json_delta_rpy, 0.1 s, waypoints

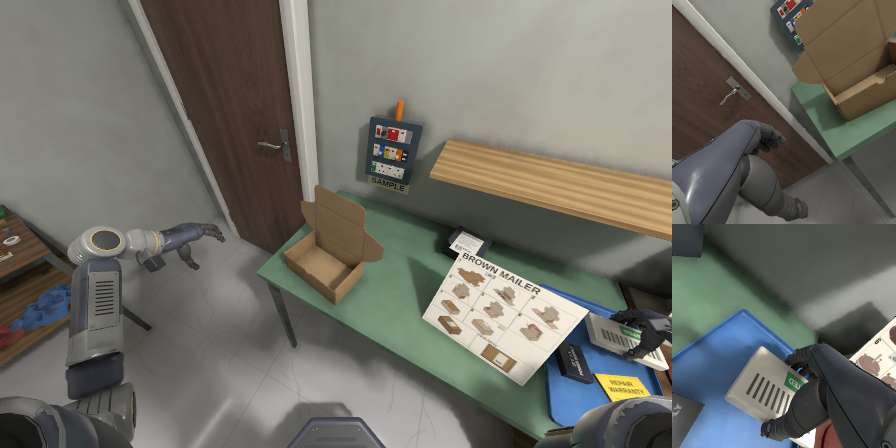R 336 -739 61, 0 0 -100, 89 -46 0, 81, tips 15 1 125, 21 96 126, 4 96 125, -13 96 122, -27 93 108. L 538 370 164, 21 -13 -97, -84 48 -25, 85, tips 15 3 124, 21 -96 126, 4 -96 126, -12 -98 122, -27 -95 107. Base. Head 0 43. Camera 116 -1 668, 73 0 -68, 0 -100 0

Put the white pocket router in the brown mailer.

{"right": {"position": {"x": -8.4, "y": 5.0, "z": 12.8}, "rotation": {"roll": -0.5, "pitch": -0.2, "yaw": 0.7}, "grip": 0.69, "thumb": {"thumb_x": -0.6, "thumb_y": 28.2, "thumb_z": -0.8}, "index": {"index_x": -0.2, "index_y": -15.1, "index_z": 1.2}, "middle": {"middle_x": 0.1, "middle_y": -7.3, "middle_z": 0.1}, "ring": {"ring_x": 0.3, "ring_y": -5.1, "ring_z": 0.5}, "little": {"little_x": -0.4, "little_y": 2.2, "little_z": -1.1}}, "left": {"position": {"x": 0.1, "y": -0.3, "z": -0.7}, "thumb": {"thumb_x": 0.0, "thumb_y": -0.1, "thumb_z": 0.0}, "index": {"index_x": 0.0, "index_y": -0.1, "index_z": 0.0}, "middle": {"middle_x": 0.0, "middle_y": -0.1, "middle_z": 0.0}, "ring": {"ring_x": 0.0, "ring_y": -0.1, "ring_z": 0.0}, "little": {"little_x": -0.6, "little_y": -2.6, "little_z": -1.3}}, "base": {"forward": 0.0, "left": -0.2, "turn_left": 0.0}, "head": {"pan": -0.4, "tilt": -0.3}}
